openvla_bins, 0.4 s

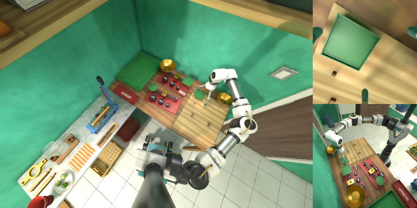R 448 -82 986, 6 42 91, 83 48 -27, 175, tips 0 -95 200, 82 47 200, -82 47 200. Camera 936, -1 -38 -92

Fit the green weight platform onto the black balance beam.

128 130 134 128 128 128 255 128 128 128 128 128 128 128 128 128
